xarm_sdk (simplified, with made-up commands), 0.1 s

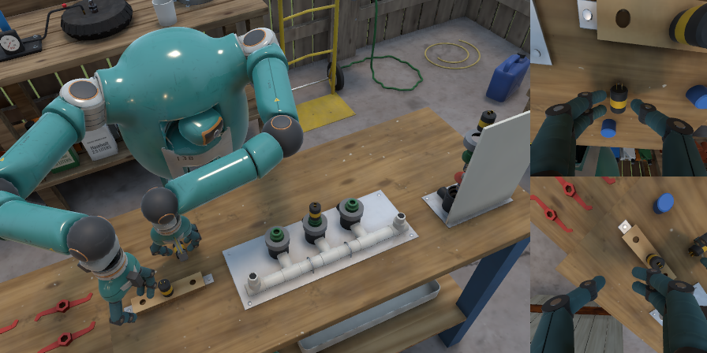R 550 -237 968, 0 0 -100, -78 62 0, 36, tips 0 -27 145, 12 26 146, -12 26 146. L 393 -135 888, -24 -2 -97, 7 -100 1, 33, tips 0 26 146, 12 -25 147, -12 -24 147. Base. Camera 1011 -71 1725, -65 19 -73, 37 93 -9
right.set_servo_cartesian([549.7, -236.6, 968.2, -179.9, 0.2, -128.6])
right.set_gripper_position(245)
right.move_thumb(0.0, -27.1, 145.3)
right.move_index(11.5, 26.3, 146.3)
right.move_middle(-11.5, 26.4, 146.5)
left.set_servo_cartesian([393.2, -135.2, 888.2, 179.5, 14.1, 3.8])
left.set_gripper_position(223)
left.move_thumb(0.0, 25.5, 145.7)
left.move_index(11.5, -24.8, 146.8)
left.move_middle(-11.5, -24.4, 146.7)
base.move(0.0, 0.0, 0.0)

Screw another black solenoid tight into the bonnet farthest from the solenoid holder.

right.set_servo_cartesian([549.7, -236.5, 968.3, -179.9, 0.2, -128.6])
right.set_gripper_position(243)
right.move_thumb(0.0, -27.1, 145.4)
right.move_index(11.5, 26.0, 146.2)
right.move_middle(-11.5, 26.6, 146.8)
left.set_servo_cartesian([393.0, -135.2, 877.0, 179.5, 14.1, 3.8])
left.move_thumb(0.0, 25.9, 145.7)
left.move_index(11.5, -25.3, 146.9)
left.move_middle(-11.5, -24.2, 146.8)
base.move(0.0, 0.1, 0.0)
